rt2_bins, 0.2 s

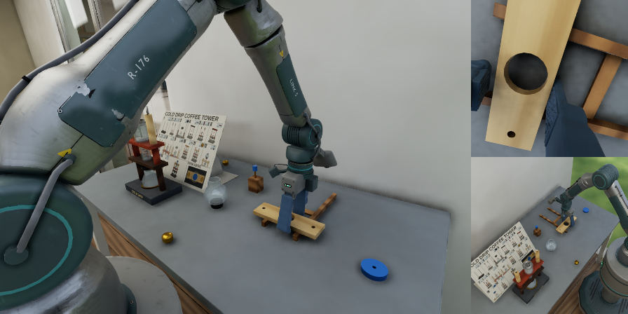R 551 -144 19, 0 3 -100, 98 -18 -1, 66. Base. Camera -23 -320 423, 79 51 -34, 52 -85 -7

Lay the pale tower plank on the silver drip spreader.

0 128 128 128 128 128 128 116 128 128 128
